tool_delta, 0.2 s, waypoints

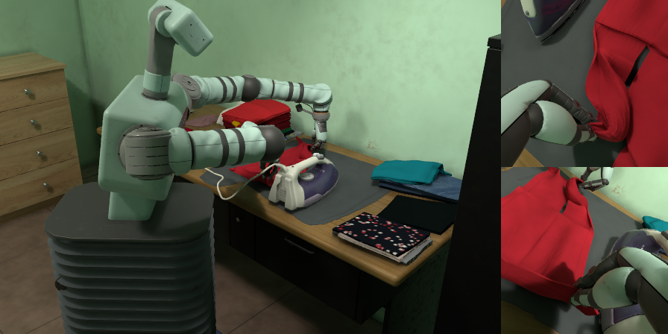R 46 735 1497, -16 98 15, 87 7 48, 0, tips 12 36 105, 19 44 106, 4 40 105. L 233 743 1759, -25 87 43, -36 -50 79, 0, tips 10 -35 105, 19 -42 106, 4 -37 103. Camera 788, 0 42 91, 100 1 0

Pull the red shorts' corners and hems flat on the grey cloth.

R500500500500500500500t507544469i495468480m501488492 L500498500t509456469i495531480m500509494
